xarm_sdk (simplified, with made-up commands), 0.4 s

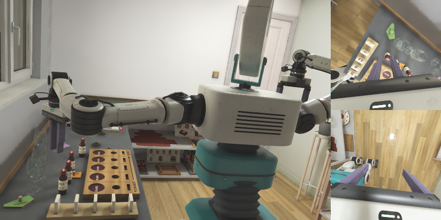R 281 -373 423, 0 0 -100, 0 -100 0, 128. L 192 655 214, 0 0 -100, 70 72 0, 31. Base. Camera -755 466 614, 95 -21 -22, -19 -97 13
right.set_servo_cartesian([281.5, -373.4, 423.0, -180.0, 0.0, 0.0])
right.set_gripper_position(850)
left.set_servo_cartesian([192.5, 655.1, 214.0, 179.9, 0.0, 135.7])
left.set_gripper_position(205)
base.move(0.0, 0.0, 0.0)

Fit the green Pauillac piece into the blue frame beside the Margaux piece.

right.set_servo_cartesian([281.7, -373.4, 422.9, -180.0, 0.0, 0.0])
left.set_servo_cartesian([172.1, 665.2, 194.8, 179.8, 3.6, 140.9])
base.move(-0.1, 0.0, 0.0)
